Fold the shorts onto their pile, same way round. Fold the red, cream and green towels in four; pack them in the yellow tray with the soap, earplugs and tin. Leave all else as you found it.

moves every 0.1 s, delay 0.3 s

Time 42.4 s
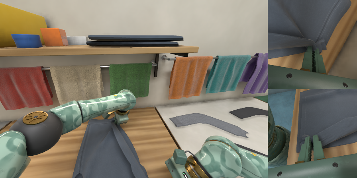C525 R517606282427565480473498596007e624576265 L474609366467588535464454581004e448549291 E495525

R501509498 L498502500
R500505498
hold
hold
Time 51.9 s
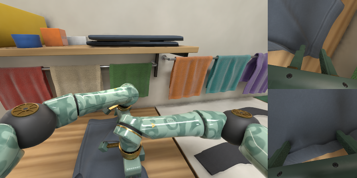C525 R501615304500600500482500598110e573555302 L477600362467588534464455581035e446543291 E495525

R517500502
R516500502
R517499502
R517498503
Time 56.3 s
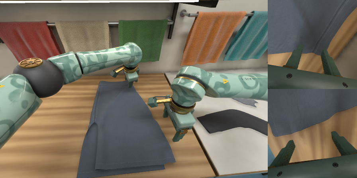C542 R537599299500600500485500599080e608541284 L494597366495595532464469588045e445540298 E500542

R495505490500496500492 L507506499496501486500
R495505489500496500500 L508505499496502485500
R495504489500497500492 L508505500496502485500
R495504490500497500500 L508505500497501486500
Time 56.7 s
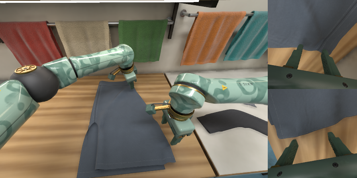C542 R535601295500600500479500598064e606542285 L497600366515595526460481590045e440545298 E500542

R496504491500497500492 L507505499497501488500
R496503492500497500500 L506504499497501489500
R497502494500498500497 L505502499498501491500
R498502496500498501500 L503501500499501494500
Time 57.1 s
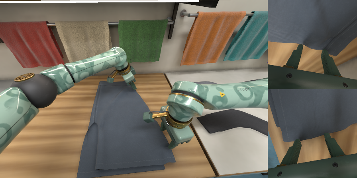C542 R533603291500600500475500597048e605544286 L500602366534592521460494591045e436550297 E500542

R499501497
R500500499500500500500 L501500499
R500499499
hold
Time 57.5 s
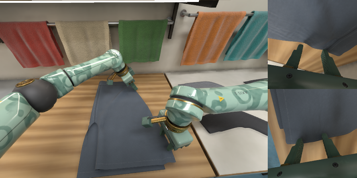C542 R532604289499600500472500596045e604544287 L502603366543588519461500592045e435553297 E500542

R500500500 L500500499
R500504500 L500504499
R501508499 L499509500
R502510500 L500511500501500500500
R502509500 L500510500
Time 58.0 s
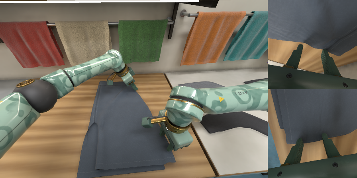C542 R532605289500600500472500596045e604545287 L502604366543588519461500592045e435553297 E500542

R501507499 L500508499
R500504499 L500505499
R500503500
hold
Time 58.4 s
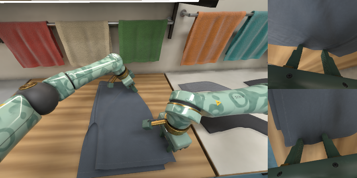C542 R533609289500600500472500596045e605547286 L502608366543588519461499592045e436556297 E500542

L500504500
L500503500
hold
hold
hold
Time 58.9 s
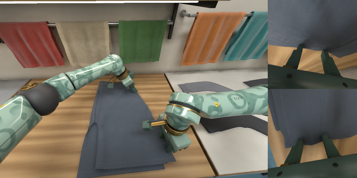C542 R533609289500600500472500596045e605547287 L502608366543588520461499592045e436556297 E500542

R500502501500500500492 L500503499500500500492
R499502502 L500503497
R499502503500500500492 L501503496500500501492
R499502504 L501503495
R499502505501500500492 L502503496500500501492
R498502505 L502503496
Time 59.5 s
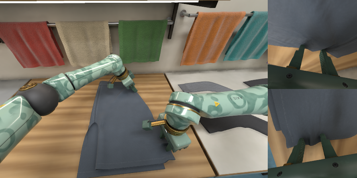C542 R532609290500600500472500596030e604547287 L502608365544588520461499592029e435556297 E500542

R499502505500500500492 L502503496499500500492
R499502505 L502503495
R499502503500500500494 L501503496500500500495
hold
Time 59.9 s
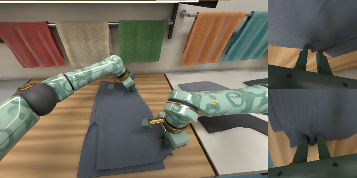C542 R532609291499600500472500596014e604547287 L503608364543588520461498592013e434556297 E500542

R500502501500500500496 L500503498499500500497
L500503499
hold
hold
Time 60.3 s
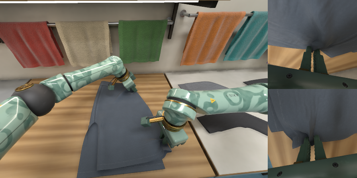C542 R532609292499600500472500596009e604547287 L503608363543588520461498592004e433556297 E500542

R500502500501500499497 L500503499500500501497
hold
R500502501500500500497
R500502501500501500497
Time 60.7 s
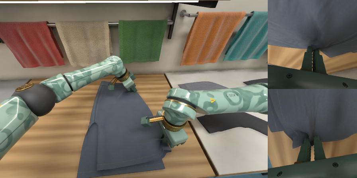C542 R532609292499600500472500596009e603547287 L503608363543588520460499592003e433556297 E500542

R500502500500501500497
hold
R501502500500500500497
R500499500 L499501500
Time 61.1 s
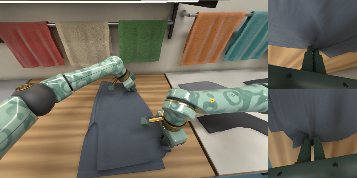C542 R531609292500600500472500596008e603547287 L503608363543588520460498592003e433556297 E500542

R498494500499500501500 L498498499
R496487500499500503500 L496492499500500499500
R493478499499500505497 L493486499500500498500
R490472498499500506500 L492481498500500498500
R488469498498500507500 L490479498500500498500
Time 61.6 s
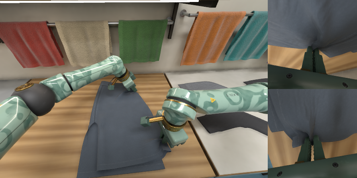C542 R531608292498600499472500596007e604546287 L503607362543588520461498592003e432555296 E500542

R486468498497500507500 L488478498501500497500
R484468498497500507500 L487478498501501497500
R483469497498500507500 L487480498500501497500
R482470497498500508500 L486481498500500498500
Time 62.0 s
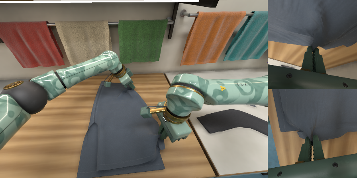C542 R527596292489599497472500596006e604542287 L499599362546587520461499592003e425553296 E500542

R481472497498501508500 L485482498501500497500
R479472497497501508500 L484482498501501496500
R477472497497501508500 L483483498501501496500
R475472497498501508500 L482483498502501496500
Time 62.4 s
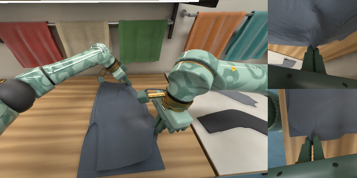C542 R519582291478597494472500596006e602539288 L493591361549584521461500592003e419550294 E500542

R473473497498502508500 L481484498502501495500
R472474496498502508500 L480485497502502495500
R471475496498501509500 L479486497502502496500
R469475496498501509500 L478486497502501496500
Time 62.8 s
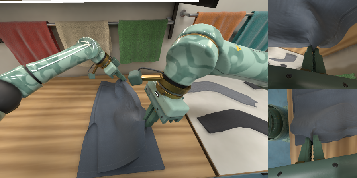C542 R509570290467594491474500596006e595537291 L486584360555581522463500593003e411550291 E500542

R469478496498501508500 L478488497501501495500e482498490
R468481496498501509500 L477489497501501495500
R468485496498502509500 L476490497502501496500
R468488496498502508500 L477493497502501496500
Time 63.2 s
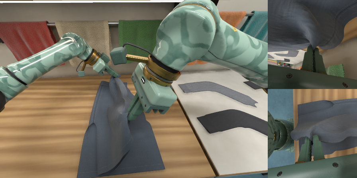C542 R496560289456589489476500597006e587536295 L477578359561576523464500593003e403550287 E500542

R468489496498501507500 L476493497501502496500
R468490496499501507500 L475493497501502496500
R467490496499501507500 L474494497501501497500
R466491496499501506500 L474494497501501497500
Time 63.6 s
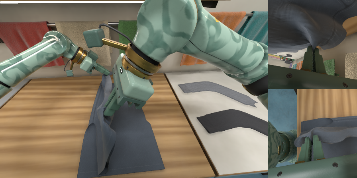C542 R482554287446583487478500598006e577537297 L467575358566571523466500594003e396550283 E500542

R465492496499501506500e471506503 L472494497501501497500
R464492496499502507500 L472495496502501496500
R464493496498502507500 L471496496501501496500
R464493496499501507500 L471495496501501497500
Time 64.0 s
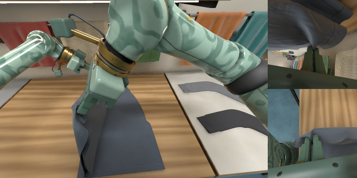C542 R470551286439578487479500598006e569538298 L457572357569568523468501595003e392551280 E500542

R465495496499501506500 L472496497501501497500
R468496496499501506500 L475497497501501497500
R474497497499501505500 L478499498501501498500e494497494
R481498498500501504500 L485499498501501499500
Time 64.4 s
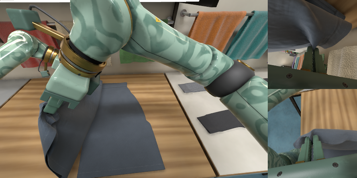C542 R452548285431572487481500598006e553540298 L443570356574564523469500595003e386552274 E500542

R489499498 L491498498
R496499498
R499499500
hold
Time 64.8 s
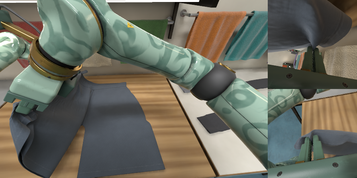C542 R442547284427567487482500598006e547541297 L435570355576561523471500596003e384551272 E500542

hold
hold
R501499499
hold
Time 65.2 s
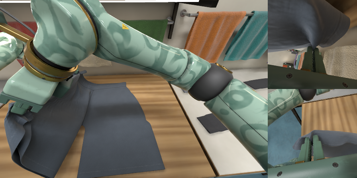C542 R441547284427567487482500598006e546541297 L434570355576561523471500596003e384551272 E500542

hold
hold
hold
hold
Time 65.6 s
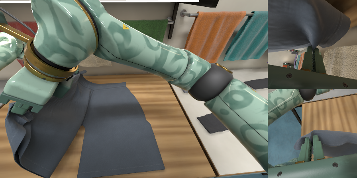C542 R442547284427567487482500598006e547541297 L435570355576561523471500596003e384551272 E500542

hold
R505501499 L503500500
R510502500500500498500 L508501500
R516504500500500496500 L513501500500499501500
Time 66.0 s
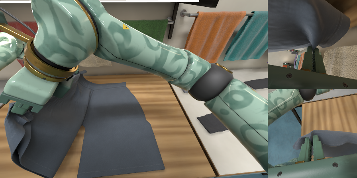C542 R442547284427567487482500598006e547541297 L435570355576561523471500596003e384551272 E500542

R520506500501499495500 L517501500500499502500
R525508500501499494500 L521502500499499503500
R529509501502499493500 L523504501499499503500
R530510501502499492500 L524504501499499503500
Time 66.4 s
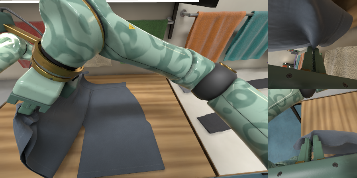C542 R446549284430570487482500598006e551540298 L438570355575562523470500595003e385552273 E500542

R529510501501499492500 L523504501499499503500
R528511501501499492500 L522505501499499504500
R528512501502499492500e518499500 L522505501500499504500
R528512500502499492500 L522505501500499503500
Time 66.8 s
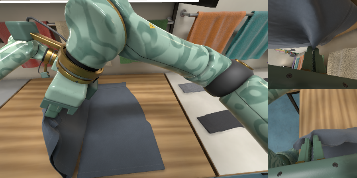C542 R458553285437577488481500598006e560538299 L448572356572566523469501595003e388552276 E500542

R527512501501499493500 L521506501499499503500
R527513501501499493500 L521506500499499503500
R528514501501499492500 L521506500499499503500
R526513500502499492500 L520506500499499503500
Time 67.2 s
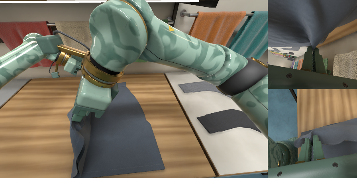C542 R470558285446584489479500598006e568538299 L457575357568570523468500595003e392552280 E500542

R526513501502499492500 L519507501499499503500
R526514501502499492500 L519507501499499504500
R526515501502499492500 L519507501499499504500e511496508
R527516501502499491500 L519507500499498503500e511496508
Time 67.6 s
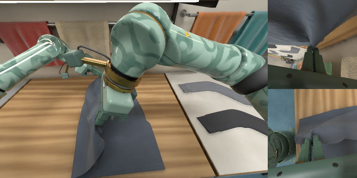C542 R482564286456589490478500597006e576536298 L466578357564573523466500594003e397552283 E500542

R527516501502499492500 L518508500499498503500
R527516501502499492500 L518508500499499503500
R527517500502499491500 L518509501499499504500
R527518501502499491500 L518510501499499504500
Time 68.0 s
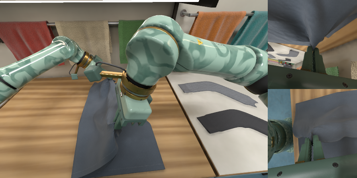C542 R493571287467594492476500597006e582535296 L474582358560577522464501593003e402551286 E500542

R526519501502499492500 L517510500499499503500
R524519501502499492500 L516510500499499503500
R522520500502499491500 L516511500499499504500
R520520500502499491500 L514512500499498504500
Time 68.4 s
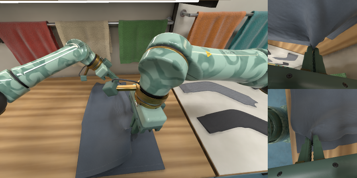C542 R505579287478597494475500597006e589535294 L482586358556580522463500593003e408551290 E500542

R518520501502499492500 L512513500499498503500
R515522501502499493500 L511514500499499503500
R512523500502500495500 L511515500499500503500
R509522500501500496497 L509516500499500503500
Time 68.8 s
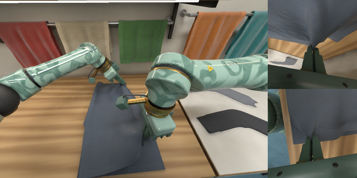C542 R514588288491600497473500596004e591535293 L488592359551583521461500592003e414552292 E500542

R507520500 L507515500
R504516500501500498500 L504512500500499501500
R503511499 L503509499500500501500
R501505499
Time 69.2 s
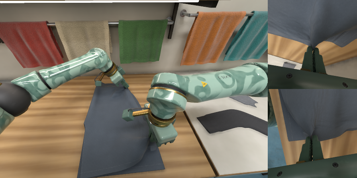C542 R519598288498600499473500596003e592538293 L493598359548586520461500592003e419554294 E500542

hold
hold
hold
L500499500
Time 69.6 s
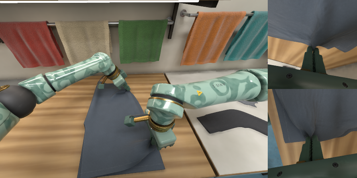C542 R520602288499600500473500596003e592540293 L494602359547586520461500592003e420556294 E500542

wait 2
R499496499498500500500
R499493499496500499500 L499498499
R498490498493500499500 L499497498
R497488498490500499500 L499496498
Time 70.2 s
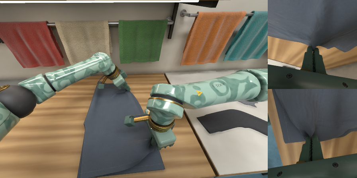C542 R520601288499600499473501596003e592539293 L494602359547586520461500592003e420555294 E500542

R497486497488500499500 L500496498
R496485497487500498500 L499495498
R496486496486500498500 L499495497
R496487496486500499500 L499496497
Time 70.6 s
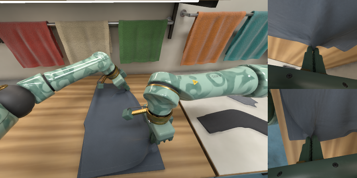C542 R518597288501599485473514595003e590538294 L493601359547586520461500592003e419555294 E500542

R498490496486499498500 L499497497
R498492496486499496500 L499497496
R498494495487498495500 L499497496
R499494495487498496500 L499497496
